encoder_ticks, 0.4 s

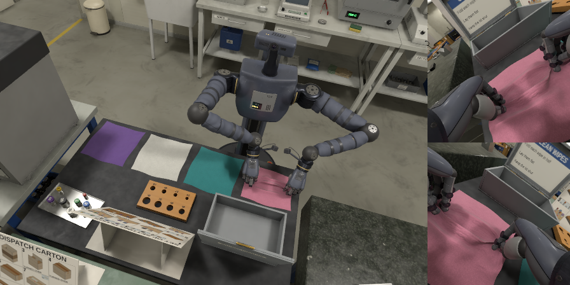R joints 101 14 -118 118 -135 70 -57, 462 26 815, 3 14 -99, 100 0 3, 0, tips 11 58 116, 20 40 122, 3 65 124, -13 54 122, -27 55 110. L joints 77 65 -94 127 44 -55 69, 477 190 819, 1 -15 -99, -98 17 -3, 4, tips 15 -34 126, 21 -50 126, 3 -56 127, -13 -48 122, -28 -49 109. Torso joints 594. Base. Camera 1234 -109 2005, -63 -7 -77, -19 98 6
3198,2207,700,3393,515,2848,1394,0,11,58,116,20,40,122,3,65,124,-13,54,122,-27,55,110,2924,2789,983,3498,2548,1425,2831,4,15,-34,126,21,-50,126,3,-56,127,-13,-48,122,-28,-49,109,594,0,0,2048

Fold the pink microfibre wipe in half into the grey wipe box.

3197,2207,700,3391,515,2845,1394,0,21,79,102,18,24,111,4,59,121,-13,53,122,-27,55,110,2921,2788,980,3495,2548,1427,2831,0,21,-83,99,18,-25,113,5,-42,119,-12,-47,122,-28,-50,109,594,0,0,2048
